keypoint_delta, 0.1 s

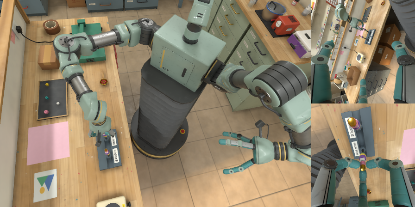R -151 882 302, 0 100 0, -89 0 45, 17, tips 0 -16 133, 14 8 133, -14 8 133. L 324 655 176, -86 49 14, 37 41 83, 142, tips 0 82 147, 71 -41 147, -71 -41 147. Base. Camera 1037, 10 88 47, 99 -11 0

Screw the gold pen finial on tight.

R500499500504500522498500475t500500500i500499500m500500500 L500500500500500500500500500 B500500500
